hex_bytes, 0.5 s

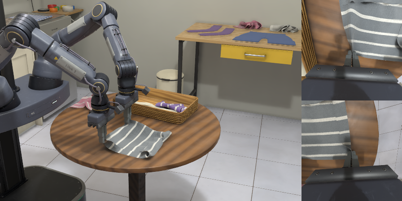R -183 684 1240, 0 100 0, -45 0 -89, 2. L -97 683 1407, 0 100 0, -46 0 -89, 2. Camera 731, 0 39 92, 100 0 0

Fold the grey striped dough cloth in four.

7717F35D9800800800FFF7887ED5CF7FE7FF7F3FFF
